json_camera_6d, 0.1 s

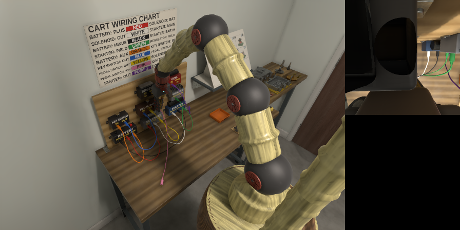R -82 -47 1197, -13 65 75, 77 -42 49, 11. Camera 1833, 1 -76 -65
{"arm": {"position": [-0.082, -0.047, 1.197], "rotation": [-0.631, -0.638, 0.441, 0.765, -0.419, 0.489], "gripper": 0.011}}

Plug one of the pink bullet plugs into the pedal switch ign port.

{"arm": {"position": [-0.083, -0.048, 1.198], "rotation": [-0.631, -0.641, 0.437, 0.765, -0.423, 0.485], "gripper": 0.022}}
